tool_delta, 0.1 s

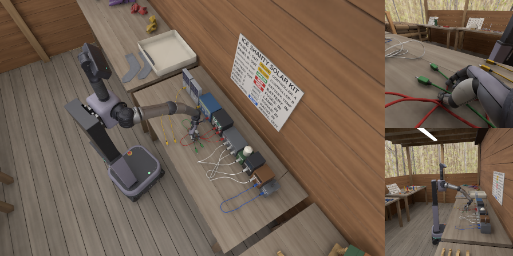R 50 1529 816, 43 72 -54, -78 0 -62, 11, tips 13 22 103, 13 57 103, 5 36 62, -8 34 55. Base. Camera 2340, 1 86 52, 100 -1 0

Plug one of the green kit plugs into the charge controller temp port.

R517501483501500499510t499496501i500509501m499500500r500500500 B500500500
